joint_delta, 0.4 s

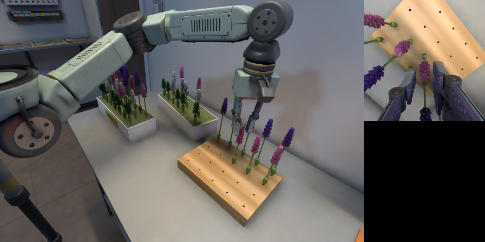R joints -23 111 80 94 68 97 54, 671 -238 180, 0 0 -100, -78 63 0, 24. Torso joints 613. Base. Camera 297 -447 461, 51 64 -56, 79 -61 2

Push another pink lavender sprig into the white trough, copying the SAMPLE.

R499496504506504494498500
